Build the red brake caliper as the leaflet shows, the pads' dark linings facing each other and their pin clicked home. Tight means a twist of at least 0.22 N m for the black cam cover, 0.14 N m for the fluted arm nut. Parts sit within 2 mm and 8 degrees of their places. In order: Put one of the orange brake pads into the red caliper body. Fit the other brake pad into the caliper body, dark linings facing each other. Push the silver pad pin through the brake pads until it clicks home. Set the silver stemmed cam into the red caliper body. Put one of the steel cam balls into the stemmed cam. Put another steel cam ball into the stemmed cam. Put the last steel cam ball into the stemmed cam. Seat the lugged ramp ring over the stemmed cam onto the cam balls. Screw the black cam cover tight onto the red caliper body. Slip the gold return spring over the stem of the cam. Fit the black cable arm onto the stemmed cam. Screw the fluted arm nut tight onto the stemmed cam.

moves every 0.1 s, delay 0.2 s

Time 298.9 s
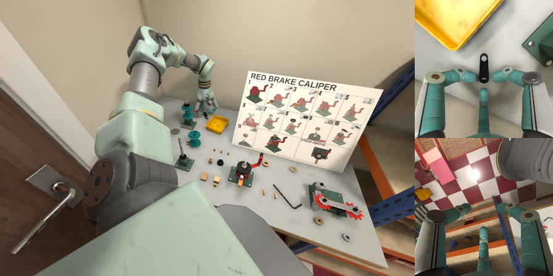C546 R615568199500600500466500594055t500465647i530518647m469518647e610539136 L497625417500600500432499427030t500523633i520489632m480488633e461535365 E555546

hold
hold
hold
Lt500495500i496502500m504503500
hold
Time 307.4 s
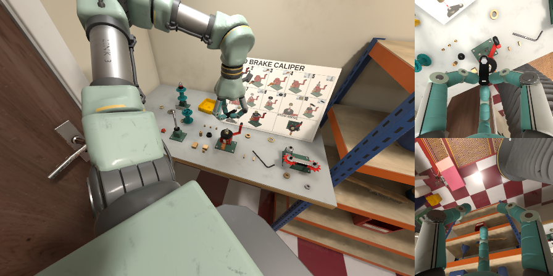C546 R614567197500600500466500594055t500465647i530518647m469518647e608540132 L518586356500600500587500450019t500518632i516491632m486493632e450506349 E555546

L502509491500563500500
L502516493500548500500
L500522495500529500500
L500521497
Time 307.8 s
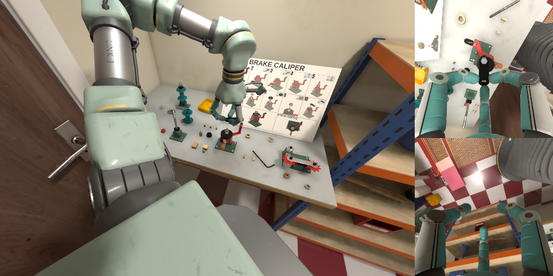C546 R614567197500600500466500594055t500465647i530518647m469518647e608540132 L519588354500600500535500406019t500518632i516491632m486493632e452507350 E555546

hold
hold
hold
hold
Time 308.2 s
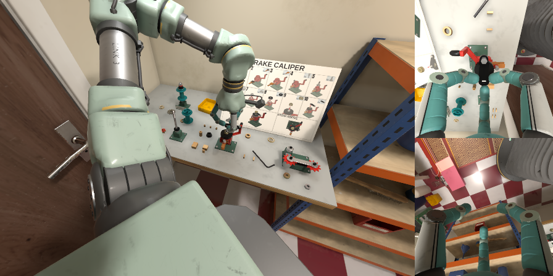C546 R614567197500600500466500594055t500465647i530518647m469518647e608540132 L519594354500600500518500402019t500518632i516491632m486493632e453509351 E555546

hold
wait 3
Li496505497m501500500
hold
L499500498
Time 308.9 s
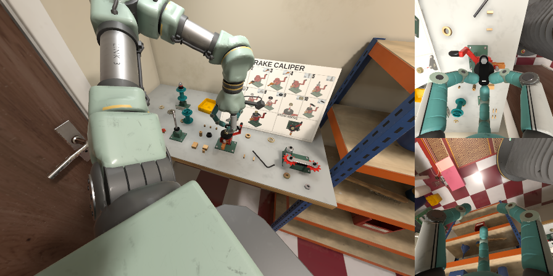C546 R614567197500600500466500594055t500465647i530518647m469518647e608540132 L519594354500600500518500402019t500518632i516491632m486493632e453509352 E555546

hold
Lt500497498i497504498
Li497503498m500499500
hold
Lt500498498i498503498
